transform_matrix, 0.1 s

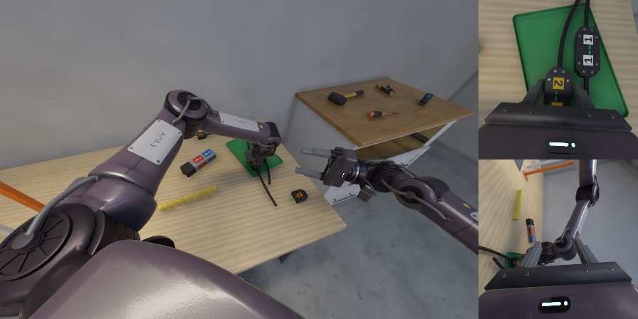R 500 30 1078, -19 98 -4, 7 5 100, 68. L 649 250 842, 41 37 -83, 67 -75 0, 60. Base. Head 29 47. Camera 127 39 1432, 60 33 -73, 49 -87 0
right matrix: -0.978 0.073 -0.194 0.500 -0.191 0.052 0.980 0.030 0.081 0.996 -0.037 1.078; gripper: 0.068
left matrix: 0.622 0.665 0.413 0.649 0.551 -0.747 0.372 0.250 0.556 -0.004 -0.831 0.842; gripper: 0.060
base: 0.000 0.000 0.000
head: 0.508 0.816

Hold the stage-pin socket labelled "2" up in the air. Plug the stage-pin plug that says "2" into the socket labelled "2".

right matrix: -0.978 0.073 -0.194 0.500 -0.191 0.053 0.980 0.030 0.082 0.996 -0.038 1.078
left matrix: 0.623 0.665 0.412 0.649 0.552 -0.747 0.372 0.250 0.555 -0.005 -0.832 0.841; gripper: 0.065
head: 0.507 0.816
